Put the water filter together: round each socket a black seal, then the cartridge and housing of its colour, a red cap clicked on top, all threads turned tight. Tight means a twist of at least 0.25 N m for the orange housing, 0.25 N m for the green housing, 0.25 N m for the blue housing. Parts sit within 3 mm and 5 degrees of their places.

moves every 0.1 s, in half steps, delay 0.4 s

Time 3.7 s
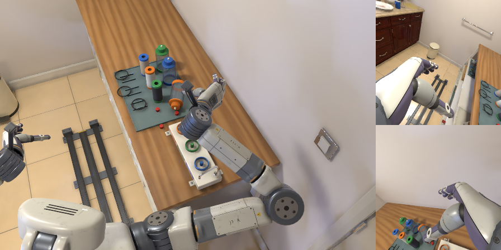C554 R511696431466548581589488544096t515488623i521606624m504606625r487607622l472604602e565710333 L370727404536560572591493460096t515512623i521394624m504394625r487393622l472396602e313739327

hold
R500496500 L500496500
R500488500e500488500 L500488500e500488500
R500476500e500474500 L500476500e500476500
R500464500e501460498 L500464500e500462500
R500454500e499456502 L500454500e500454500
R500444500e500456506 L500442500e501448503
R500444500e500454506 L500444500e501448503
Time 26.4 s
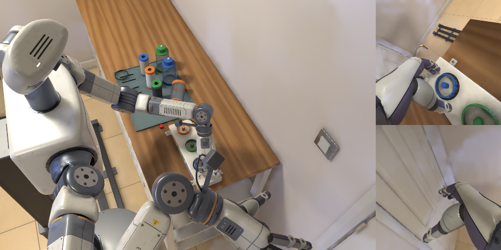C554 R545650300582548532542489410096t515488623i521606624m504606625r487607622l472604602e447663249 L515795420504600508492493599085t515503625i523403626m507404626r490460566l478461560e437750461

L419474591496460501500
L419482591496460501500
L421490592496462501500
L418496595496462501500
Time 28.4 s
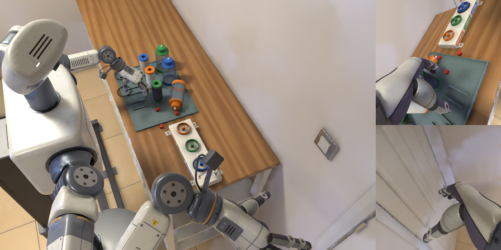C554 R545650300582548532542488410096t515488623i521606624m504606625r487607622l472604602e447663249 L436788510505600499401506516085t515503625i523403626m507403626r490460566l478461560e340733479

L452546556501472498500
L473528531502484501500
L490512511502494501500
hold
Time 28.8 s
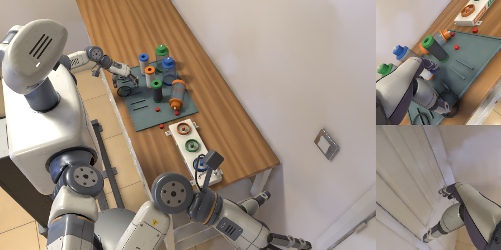C554 R545650300582548532542488410096t515488623i521606624m504606625r487607622l472604602e447663249 L423796524508600499400508494085t515503625i523403626m507403626r490460566l478461560e337735471

hold
L503500499500500500500
L500500500
L500502500
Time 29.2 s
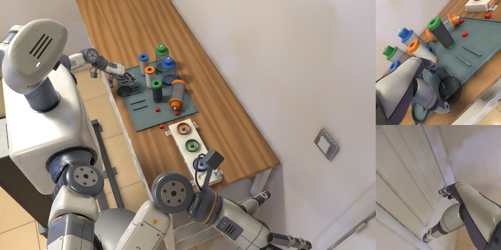C554 R545650300582548532542488410096t515488623i521606624m504606625r487607622l472604602e447663249 L420800528508600500401508487085t515503625i523403626m507403626r490460566l478461560e338737470

L502518501
L504536499
L505542497
L505538497
L504532499
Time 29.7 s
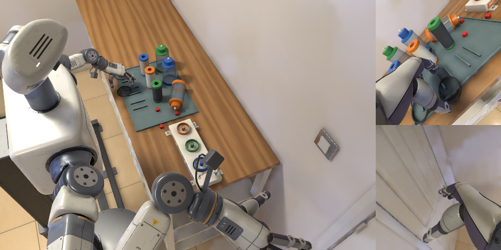C554 R545650300582548532542488410096t515488623i521606624m504606625r487607622l472604602e447663249 L420800528508600500401508487085t515503625i523403626m507403626r490460566l478461560e338737470

L502528501
L500518500
hold
hold
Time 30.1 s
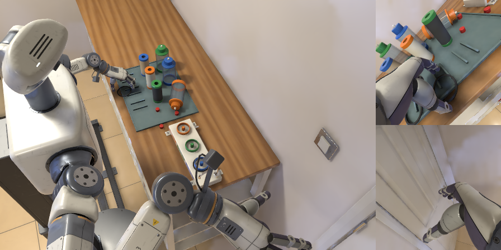C554 R545650300582548532542488410096t515488623i521606624m504606625r487607622l472604602e447663249 L421809528508600500401508487085t515503625i523403626m507403626r490460566l478461560e341740469

hold
Lt500489500i500511500m499511500
hold
Lt500490500i500509500m500505500
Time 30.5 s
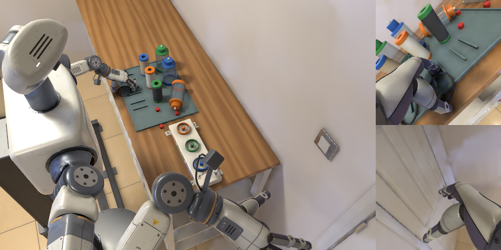C554 R545650300582548532542488410096t515488623i521606624m504606625r487607622l472604602e447663249 L421811528508600500401508487085t515503625i523403626m507403626r490460566l478461560e342741469

Lt500499500i500499500r500500499l500500499
L500496500r500500498l501500498
L498486499t500497500i500501500m500503499r500500497l501500497
L497474501
L497466501r500499498l500499498
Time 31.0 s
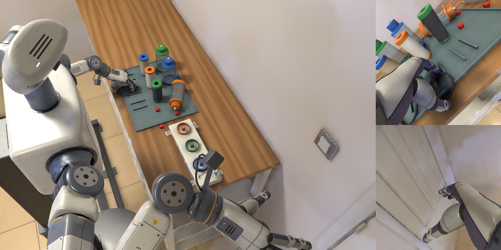C554 R545650300582548532542488410096t515488623i521606624m504606625r487607622l472604602e447663249 L421811528508600500401508487067t515493625i523412626m506411626r490460566l478461559e342741469

L497470501m500502500
L498482499t500498500i500502500m500503500r499499498l500499499
Lt500498500l500500499
Lt500497500i500502500
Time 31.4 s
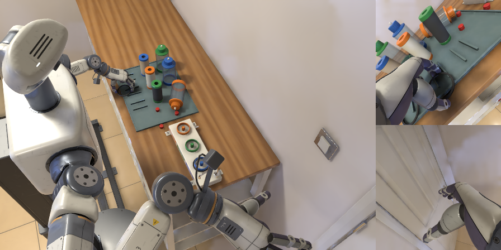C554 R545650300582548532542488410096t515488623i521606624m504606625r487607622l472604602e447663249 L421808528508600500401508487065t515492625i523413626m506413625r491460563l479461557e340739469

Lm500502500
L503498497t500497500i500502500m500502500
L518482483500502500500m500503500
L537464464500506500500
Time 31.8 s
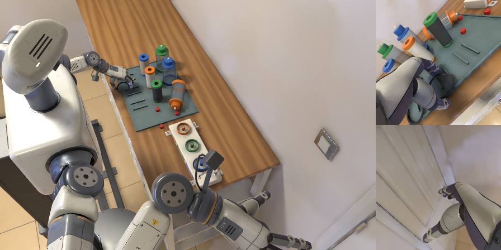C554 R545650300582548532542488410096t515488623i521606624m504606625r487607622l472604602e447663249 L420805528508600500401508487060t515490625i523415626m506415625r490459561l478460555e339739469

L554446446500510500500i500501500r500500501
L563436437497514501500l501500501
L567430431497514501500r500500502
L569430432498514499500l500500502
L569438430498514499500
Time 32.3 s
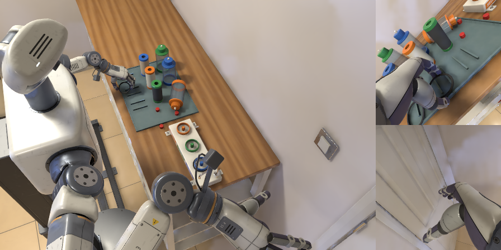C554 R545650300582548532542488410096t515488623i521606624m504606625r487607622l472604602e447663249 L425800524508600500401508489057t515489625i523417626m506418625r490459561l478460555e338737470

L572446427496514499500r500500501l500501501
L578460423498514499500t500500499r500500501
L581476419498514499500l501500501
L582490417497514501500m500501500r500500501
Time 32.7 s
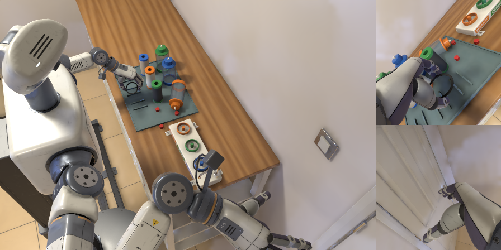C554 R545650300582548532542488410096t515488623i521606624m504606625r487607622l472604602e447663249 L440785509507600498400507499056t515488625i523417626m506418625r490459563l478460557e340736474

L584496418496514499500e568538516
L584500416498514499500e578544507
L583500416498514499500t500499501i500501500m500501500e582546500
L583504416498514499500e588544495
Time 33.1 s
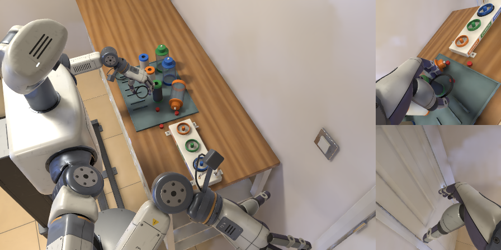C554 R545650300582548532542488410096t515488623i521606624m504606625r487607622l472604602e447663249 L455780493507600496401507509056t515489624i523417626m506418625r490459564l479460558e349740480

L582512417497514501500e588544487
L581522419497512501500e590542477
L582528417498512499500e588540470
L579534419498514499500e585536465
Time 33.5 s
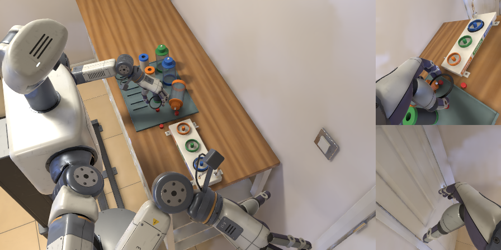C554 R545650300582548532542488410096t515488623i521606624m504606625r487607622l472604602e447663249 L470780478506600495402507517056t515489624i523417626m506418625r490459564l479460558e365748481

L579536421498514499500t500502500i501498500m500497500
L578536423498514499500t500500499i501500500m500501500
L578536423498514499500t500501500i500498500m500498500
L567530431498512499500
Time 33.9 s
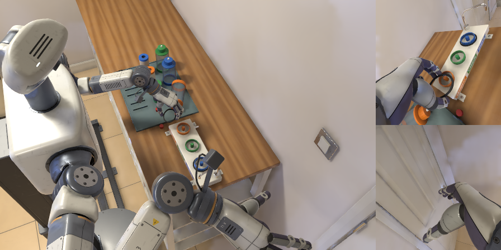C554 R545650300582548532542488410096t515488623i521606624m504606625r487607622l472604602e447663249 L488785460505600492404507527055t515489625i523418626m506419625r490459564l479460558e383756476

L554524444498508499500t500499500i500501500m500502500
L532514468t501500500i500500499m500499500
Lt500498500i500502500m500503500
hold
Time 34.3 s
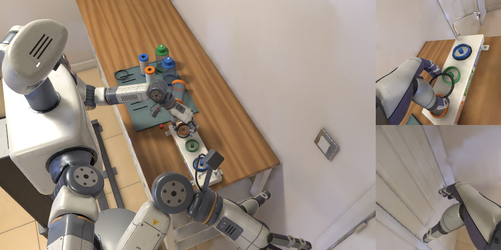C554 R545650300582548532542488410096t515488623i521606624m504606625r487607622l472604602e447663249 L501791447504600491406507535058t515490624i524416626m506417625r490459564l479460558e399760469

L498500499
hold
L500508500501502503500
L502520501503502505500
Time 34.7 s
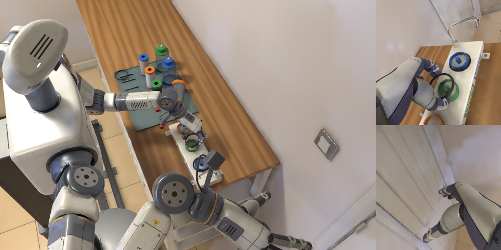C554 R545650300582548532542488410096t515488623i521606624m504606625r487607622l472604602e447663249 L507794441504599490407507537057t515490625i524417626m506418625r490459564l479460558e403760466

L502528501504500506500
L502528501
L500526500
L500524500
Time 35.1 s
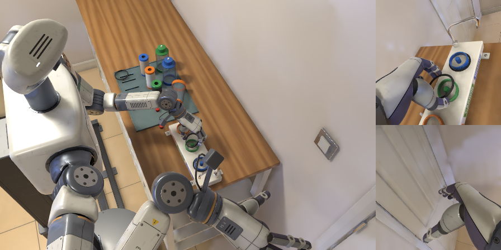C554 R545650300582548532542488410096t515488623i521606624m504606625r487607622l472604602e447663249 L506795441503600491408506538056t515489625i524418626m506419625r490459564l479460558e404760466

L500518500
L500510500
hold
hold
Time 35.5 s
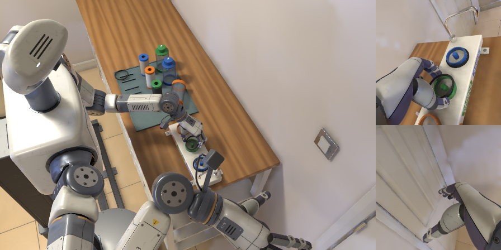C554 R545650300582548532542488410096t515488623i521606624m504606625r487607622l472604602e447663249 L507800441501600492407504537056t515489625i524418626m506419625r490459564l479460558e404761465

hold
Lt500498500m500501500
Lt500499500i500501500m500501500
Lt501500500i500499500m500499500
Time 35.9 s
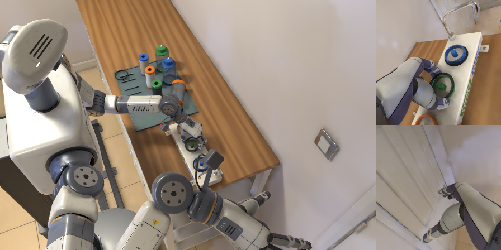C554 R545650300582548532542488410096t515488623i521606624m504606625r487607622l472604602e447663249 L507802441501600492407504537058t515491625i524417626m506418625r490459564l479460558e404761465

Lt500502500i500497500m500497500
Lt500504500i500496500m500495500
Lt500510500i500489500m500488500r500500501l500500501
Li500491500m500490500
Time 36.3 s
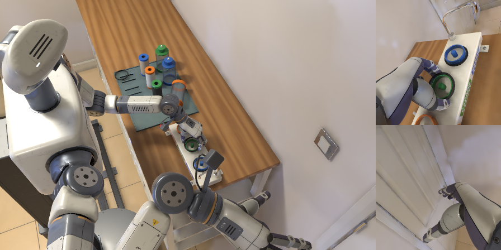C554 R545650300582548532542488410096t515488623i521606624m504606625r487607622l472604602e447663249 L507802441501600492407504537061t515493625i524416626m506417626r490459564l479460558e404761465

Lt500504500i500495500m500495500r500500501
Lt500499500
Ll500501501
hold
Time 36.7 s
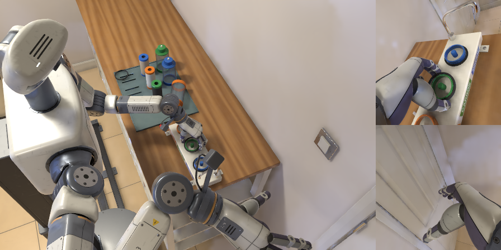C554 R545650300582548532542488410096t515488623i521606624m504606625r487607622l472604602e447663249 L507802441501600492407504537078t515500625i524407626m506407626r490459565l479460559e404761465

hold
L500484500
L500470500
L500460500
L500466500
L500478500
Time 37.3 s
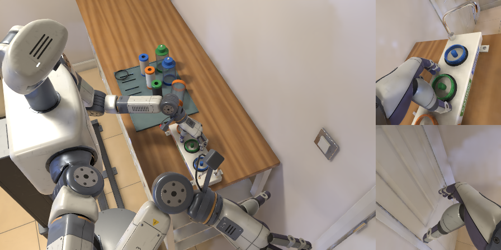C554 R545650300582548532542488410096t515488623i521606624m504606625r487607622l472604602e447663249 L507802441501600492407504537081t515501625i524405626m506405626r490460566l478461560e404761465

hold
L500498500
hold
hold
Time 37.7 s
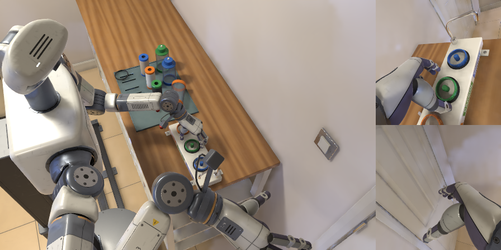C554 R545650300582548532542488410096t515488623i521606624m504606625r487607622l472604602e447663249 L507795441501600493407504537081t515501625i524405626m506405626r490460566l478461560e405760466

Li499500500m500501499
Lt500503500i497497500m499515496
Lt500507499i494493499m498537483
Lt500509499i493491498m500546461
Lt500508499m501531457
Li497497499m502513473
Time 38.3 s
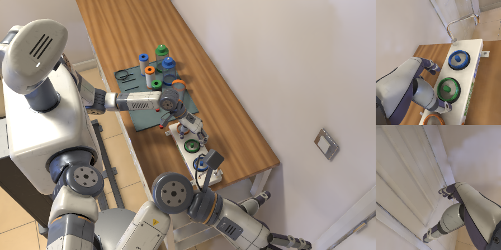C554 R545650300582548532542488410096t515488623i521606624m504606625r487607622l472604602e447663249 L507795441501600492407504537079t515503625i522402626m506416623r490460566l478461560e405760466

hold
Lm500501495
hold
L486502510t500485501i500511502
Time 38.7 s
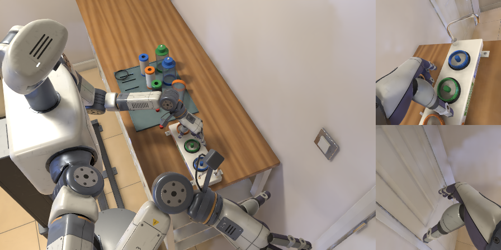C554 R545650300582548532542488410096t515488623i521606624m504606625r487607622l472604602e447663249 L507795441501600492407504537072t515512623i516394624m506456580r490460566l478461560e405760466

L463504530t500484500e460500512
L436506553502498501500t500486497i500513500
L417506567502496501500t500490491i500511492
L409506573502496501500t501488484i500511487
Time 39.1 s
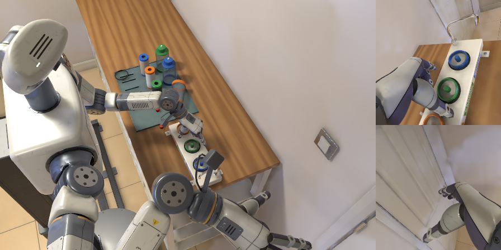C554 R545650300582548532542489410096t515488623i521606624m504606625r487607622l472604602e447663249 L505795442501600492407504537059t515503624i515401625m506457575r490460566l478461560e404760467

L405508576502496501500t501490486i501511484
L408508575502496501500t501489491i501510489
L407508577t500490497i501510495e402460535
L405508576502496501500t501488499i501510499
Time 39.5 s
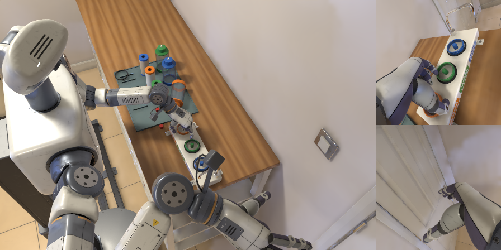C554 R545650300582548532542488410096t515488623i521606624m504606625r487607622l472604602e447663249 L489796456501600494407503535034t516486612i515418615m506457575r490460566l478461560e388758473

L406510574t501492500i501511500
L405510576501496503500t501495500i501505500
L407510579501496503500i500504500
L412508581502496501500t499504499i500503499m500500499l501500499e427438516
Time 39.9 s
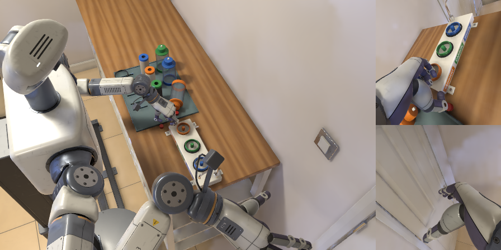C554 R545650300582548532542488410096t515488623i521606624m504606625r487607622l472604602e447664249 L473797468501600495406503533017t517475606i517430607m506457575r490460566l478461560e369750480

L416508584502496501500t500495496i502512495m500500497r500500498l501499498e437444511
L421508588502496501500t500499500i500501500m500499500r500500501l500499500
L423510593502496501500t501492498i501507498m500500499r500500499l500500499
L431508595502496501500t500501502i499495503m500500502r500500501l500500501
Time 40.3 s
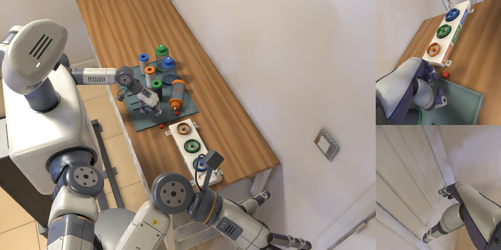C554 R545650300582548532542488410096t515488623i521606624m504606625r487607622l472604602e447663249 L455799484501600496405502531009t517471606i518436608m506457574r490460566l479461560e353738485

L434508598502496501500
L438508604502496501500
L438510604501496503500
L442508605
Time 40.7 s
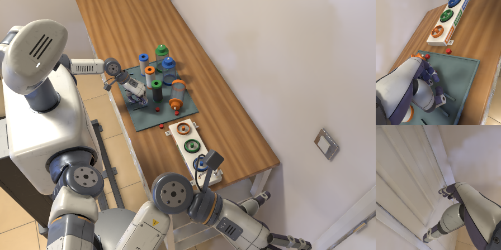C554 R545650300582548532542488410096t515488623i521606624m504606625r487607622l472604602e447663249 L440801502501600497404502528001t518466605i519442606m506457573r490460565l479461559e344729487

L442508605502496501500
L442508605504496501500
L440510605504496501500
L442508605
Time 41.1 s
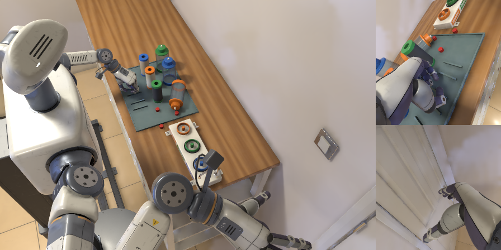C554 R545650300582548532542488410096t515488623i521606624m504606625r487607622l472604602e447663249 L426802525501600497403501526007t517469606i518437608m506457574r490460566l479461560e343727488

L443508603502496501500
L447506596
L454506584501496503500
L466504558
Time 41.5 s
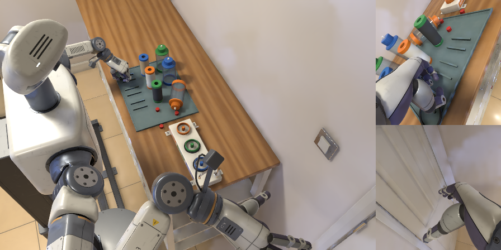C554 R545650300582548532542488410096t515488623i521606624m504606625r487607622l472604602e447663249 L414804545501600499403501523007t517469606i518437608m506457574r490460566l479461560e348727492

hold
L496500507502500501500
hold
hold
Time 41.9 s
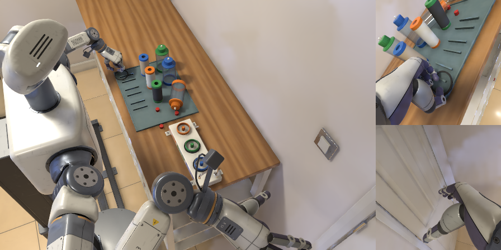C554 R545650300582548532542488410096t515488623i521606624m504606625r487607622l472604602e447663249 L407805559500600499402501521007t517469606i518437608m506457574r490460566l479461560e357727498

L500520500
L500536500
L500540500
L499532502
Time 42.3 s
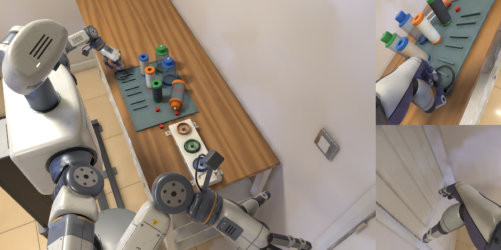C554 R545650300582548532542488410096t515488623i521606624m504606625r487607622l472604602e447663249 L406805560500600500402500521007t517469606i518437608m506457574r490460566l479461560e358727499

L500528500
L500526500
L500516500
hold
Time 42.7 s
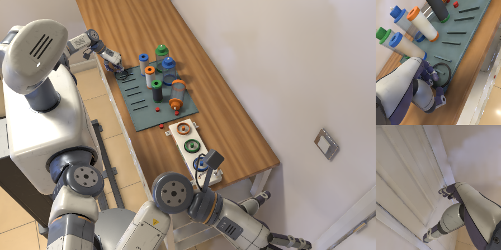C554 R545650300582548532542488410096t515488623i521606624m504606625r487607622l472604602e447663249 L406812560500600500402500521007t517469606i518437608m506457574r490460566l479461560e362730499

L500502500
Lt500495500i500505500
hold
Li501506499
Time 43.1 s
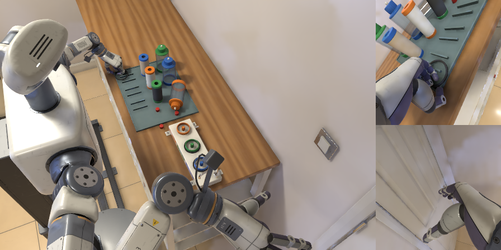C554 R545650300582548532542488410096t515488623i521606624m504606625r487607622l472604602e447663249 L406815560500600500402500521007t517469606i518438608m506457574r490460566l479461560e365732499

Li501506499
Li501505500
Lt500503500i500505500
Lt500501500i500501499
Lt501497499i501503498m500500497r500500498l500500498
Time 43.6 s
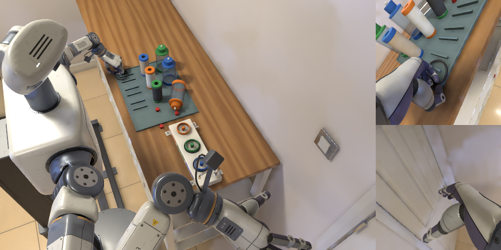C554 R545650300582548532542488410096t515488623i521606624m504606625r487607622l472604602e447663249 L406815560500600500402500521000t517464606i519444608m506457574r490460566l479461560e365732499

L500496500r500500497l501500497
L500486500m500500497r500500497
L498474499m500500497r500500497l501500498
L498464499m500500497r500500497l500500498e468478500
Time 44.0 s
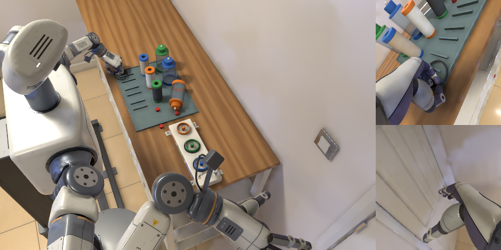C554 R545650300582548532542488410096t515488623i521606624m504606625r487607622l472604602e447663249 L406815560500600500402500521000t517464605i519447607m506457574r490460565l478461559e366732499

L500468500m500500497l500500498
Lt500498499i500503499r500499498l500499498
Lm500499498
hold
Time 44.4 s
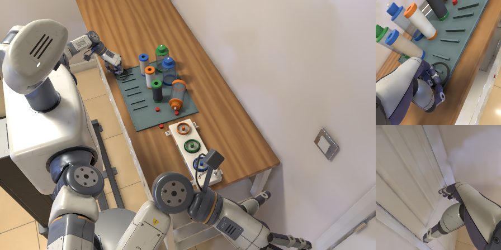C554 R545650300582548532542488410096t515488623i521606624m504606625r487607622l472604602e447663249 L406811560500600500402500521000t518463606i520448607m506457569r490460561l479461556e362730499

Lt500497499
L501498498i500503498
L514482484r500499499
L530462468498502499500t500496499i501504498m500500499l500500499
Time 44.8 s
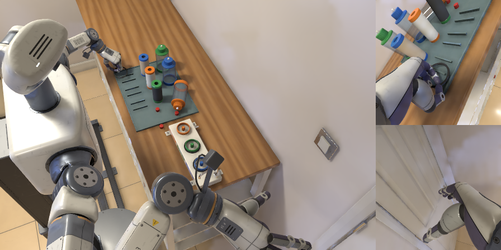C554 R545650300582548532542488410096t515488623i521606624m504606625r487607622l472604602e447663249 L406808560500600500402500521000t518464606i519448608m506456567r490459560l479460554e360728499

L546440450
L554430440496504499500
L558426433494504498500
L560426433494504498500m500500499r499500499l500499499
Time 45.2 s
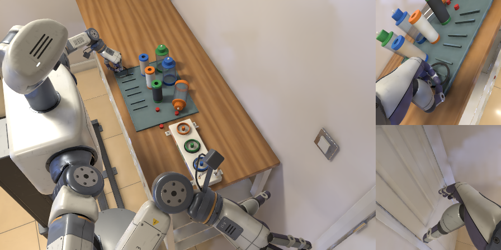C554 R545650300582548532542488410096t515488623i521606624m504606625r487607622l472604602e447663249 L409805557500600499402500522000t517463606i519448608m506456566r490458559l479459554e356727498

L562424434494504498500
L561426436494504498500e483468507
L560430433494504500500
L563434430494506500500
